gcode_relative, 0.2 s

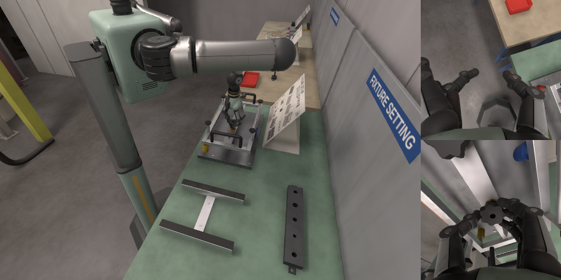R 423 -162 143, -2 -4 -100, 27 -96 4, 39, tips 0 -26 145, 23 20 145, 0 31 147, -23 21 146. L 527 337 243, 57 14 -81, 26 -96 2, 44, tips 0 31 145, 23 -102 129, 0 -30 147, -23 -100 132. Base. Camera -150 -821 772, 41 63 -66, 83 -56 -2

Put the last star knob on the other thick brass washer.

T1 G91 G1 X2.1 Y1.3 Z-0.3 A0.1 B-0.5 C-24.0 S24.1
